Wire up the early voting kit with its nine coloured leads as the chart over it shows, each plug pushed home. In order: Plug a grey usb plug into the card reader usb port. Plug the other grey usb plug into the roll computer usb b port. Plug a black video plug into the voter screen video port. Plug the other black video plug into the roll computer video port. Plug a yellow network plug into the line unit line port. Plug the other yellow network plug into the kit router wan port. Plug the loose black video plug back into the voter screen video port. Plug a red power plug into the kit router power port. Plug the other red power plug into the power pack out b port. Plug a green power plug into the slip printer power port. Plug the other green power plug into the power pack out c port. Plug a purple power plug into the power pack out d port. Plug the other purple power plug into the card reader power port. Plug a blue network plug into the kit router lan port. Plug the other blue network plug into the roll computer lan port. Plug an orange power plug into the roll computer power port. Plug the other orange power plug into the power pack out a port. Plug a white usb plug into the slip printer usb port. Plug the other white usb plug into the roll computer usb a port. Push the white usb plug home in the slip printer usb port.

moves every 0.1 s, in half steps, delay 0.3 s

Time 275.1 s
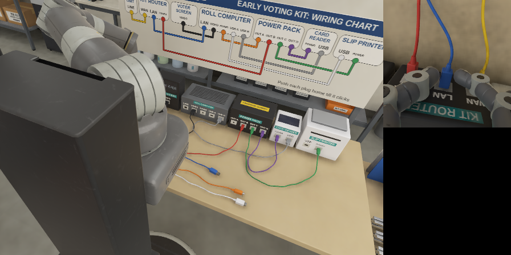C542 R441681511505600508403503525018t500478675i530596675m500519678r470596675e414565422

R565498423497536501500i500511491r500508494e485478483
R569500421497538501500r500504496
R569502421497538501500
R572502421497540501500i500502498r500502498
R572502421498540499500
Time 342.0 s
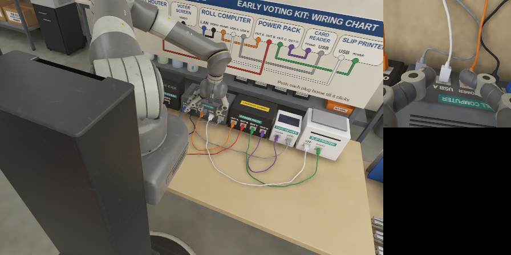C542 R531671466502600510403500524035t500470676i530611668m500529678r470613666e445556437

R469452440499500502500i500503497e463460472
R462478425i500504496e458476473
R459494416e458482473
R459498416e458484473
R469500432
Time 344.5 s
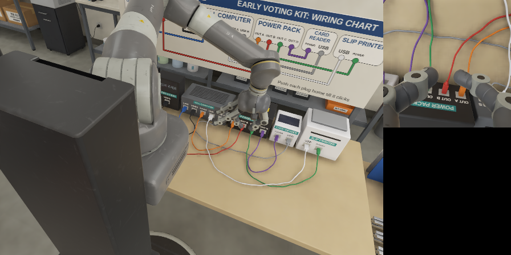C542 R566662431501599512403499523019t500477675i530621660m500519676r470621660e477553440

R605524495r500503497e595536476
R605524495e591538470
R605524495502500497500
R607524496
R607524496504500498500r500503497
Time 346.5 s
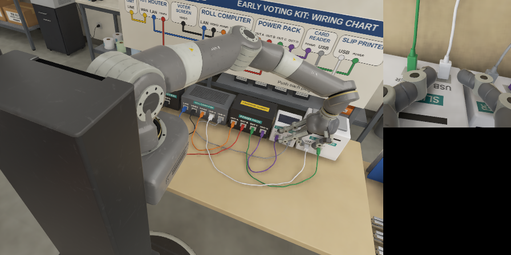C542 R633679429504599516403500523027t500474676i530623658m500524678r470619662e538577416

R499512502
R500508500
hold
hold
Rt500504500m500495500
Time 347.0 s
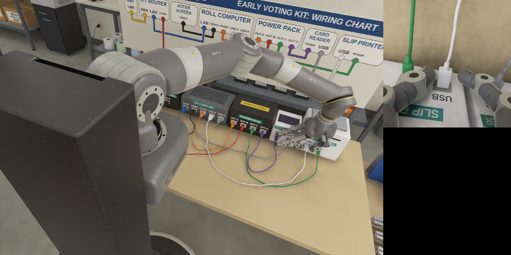C542 R633685429503599516403499523028t500473676i530623658m500524678r470619662e539581415

Rt500505500
Rt500505500m500495500
Rt500505500m500494500
Rt500505500m500495500
Rt500505500m500495500
Rt500504499i500501499m500494498
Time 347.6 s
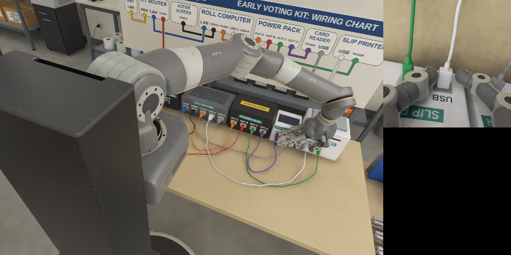C542 R633685429503599516403499523020t500477676i530623658m500520678r470619662e539581415

Rt500510496i500498502m500483493r500503498
Rt500517492i500494505m500473487r500499501
Rt500519491i500491507m500471485r500495504
R498500499t500520492i500491507m500471486r500491507
Rt500519492i500493505r500491506
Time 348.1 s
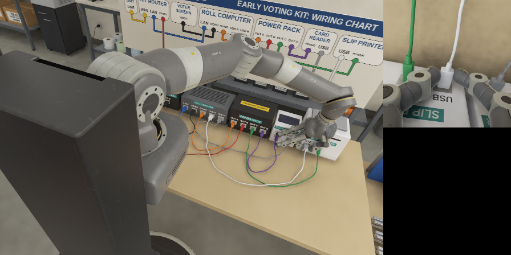C542 R633685429503599516403499523014t500480676i530623659m500517679r470619662e539581415

Ri500497502r500494505
Rr500496503
Ri500501499r500493504
Rt500521491m500469484r500495503
R500500500t500522490m500467483r500498501
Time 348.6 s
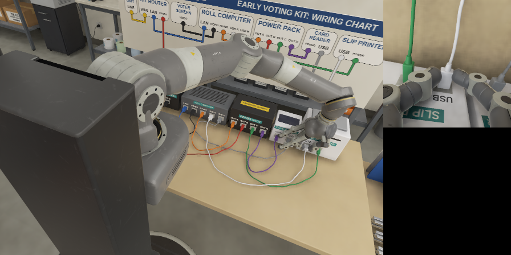C542 R634685429503599516403500523012t500481676i530607671m500516678r470610669e539581415

R501500503m500466482r500497501
R501500506r500497502
R503500509
R504502512t500522490r500496502
R504502515501500498500r500499500
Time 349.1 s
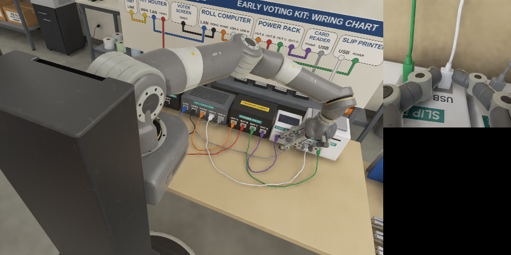C542 R634685429503599516403499523012t500481675i530603673m500516678r470605672e539581414

R505500518
R505500518r500498500
hold
Rr500496502
Rr500496502
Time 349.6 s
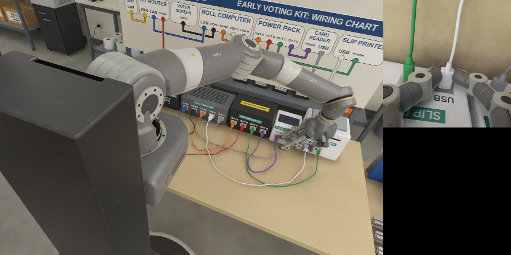C542 R634685429503599515403500524012t500481675i530603673m500516678r470600674e540582414

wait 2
R503500509
R501500503500500500500t500516494i500504498m500473488
R501500503t500506498i500501499m500490497r500500499
R501500503t500499500i500499500m500501500r500501500
Rt500498500i500499501m500502500
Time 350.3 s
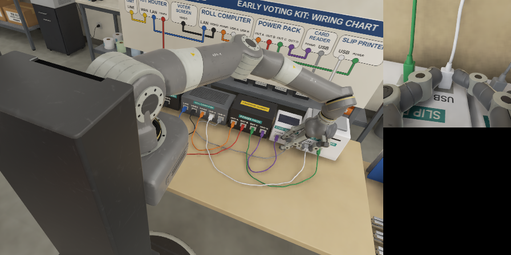C542 R634685429503599516403500523012t500481675i530603673m500516678r470596676e539582414

Rt500497500m500503500r500501500
Rt500496500m500503500
Ri500502499m500504500r500503498
Rr500504498
Rt500500499r500505498
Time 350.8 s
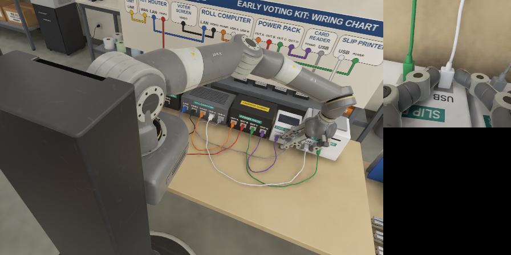C542 R634685430503599515403500523018t500478676i530604673m500519678r470597676e539582414

Rr500504498
Rt500501500
Rr500499500
hold
Rr500498501
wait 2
R499492497
R496482492t500496500i500504497m500503500r500505497
R491468482t500489500i500508494m500510499r500514491
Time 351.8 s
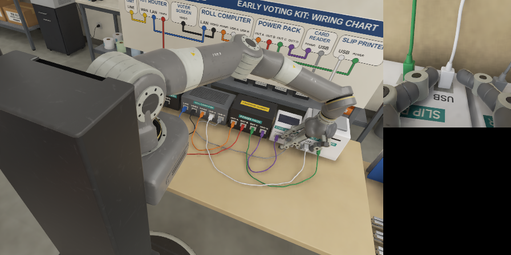C542 R634685430503599515403500523023t500477675i530606672m500523678r470600674e539582414

R487454474t500489500i500514489r500519488
R480432472r500518488
R473416472i500511491m500503500r500512491
R468406476t500498500i500508494r500506495e465434527
R463402477r500503497e464434524
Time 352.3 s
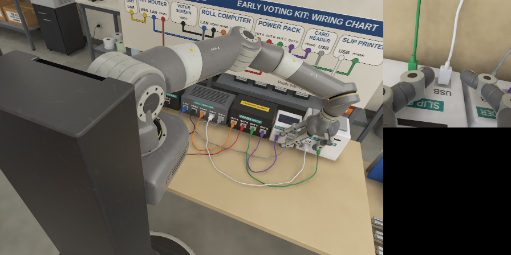C542 R632678426504599516403500523037t500469676i530609670m500530678r470611667e537576417

R454416471e460442523
R443438463i500505496e455448523
R427468454i500505496r500501499e452458523
R413490447i500505495e446470526
R407498441e446482526
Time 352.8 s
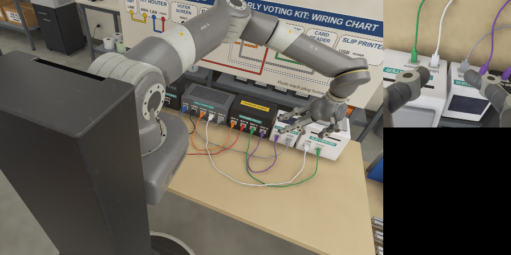C542 R623653418504599516403500524044t500465676i530619662m500532678r470624658e527558424

R411500443i500504497e452486520
R427500454e464488514
R450502468e477494508
R477502484i500501499
R493502495
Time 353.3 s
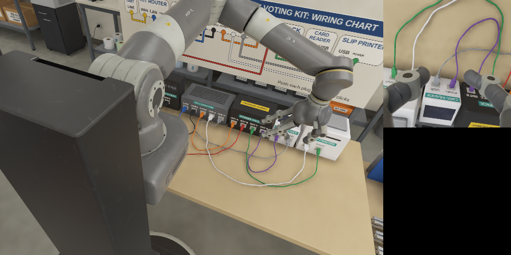C542 R600649403504599516403501524044t500465676i530621660m500532678r470624657e512550431

hold
R500500500
hold
hold
hold
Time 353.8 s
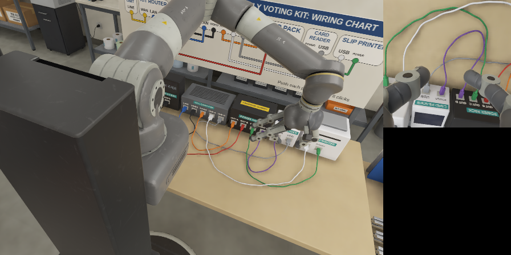C542 R593649399504599515403500524044t500465676i530625657m500532678r470624657e508549432

hold
hold
hold
hold
hold
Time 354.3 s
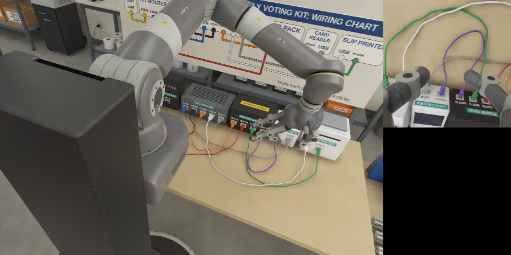C542 R593649399503599515403500524044t500465676i530624657m500532678r470624657e509549432

hold
hold
hold
hold
hold
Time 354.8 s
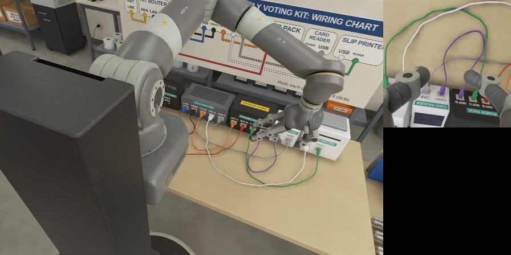C542 R593649399503599515403500524044t500465676i530624657m500532678r470624657e509549432

done
